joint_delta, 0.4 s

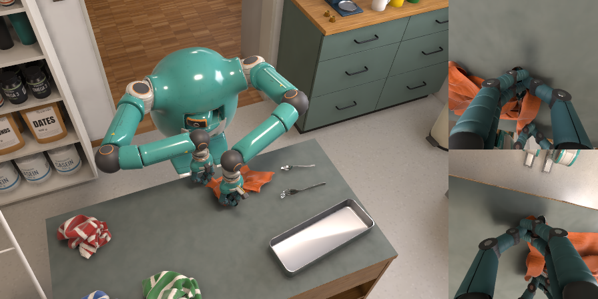R joints 109 56 -70 125 95 -90 -15, 388 -81 879, -1 0 -100, -30 95 1, 0, tips 0 -3 144, 12 3 145, -12 2 146. L joints 130 38 -96 86 -71 76 -1, 513 -10 881, -1 0 -100, 30 -95 0, 0, tips 0 7 144, 12 1 144, -12 -1 145. Torso joints 386. Base. Camera 1274 -280 2101, -62 20 -76, 32 95 -1

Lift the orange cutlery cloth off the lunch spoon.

R497499498500496502500501t500509495i500494497m500491495 L498499499499499499500500t500492496i500505498m500506498 B500500500
